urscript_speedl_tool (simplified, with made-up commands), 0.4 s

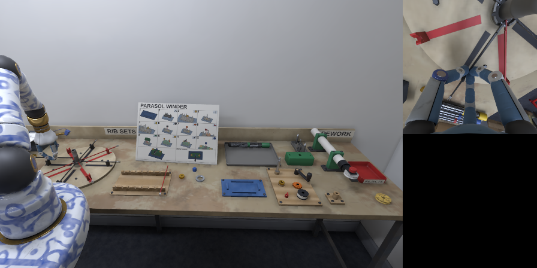R -725 621 894, -1 100 0, -3 0 -100, 0, tips 0 -10 146, 5 4 146, -6 4 145. Base. Camera 681, 0 49 87, 100 1 0

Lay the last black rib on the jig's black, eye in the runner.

speedl(in_tool([0.013, 0.001, 0.014, 0.02, -0.02, -0.02]), a=5)
rq_move(243)
set_thumb([0.000, 0.000, 0.000])
set_index([0.000, 0.000, 0.000])
set_middle([0.000, 0.000, 0.000])
set_base([0.000, 0.000, 0.000])
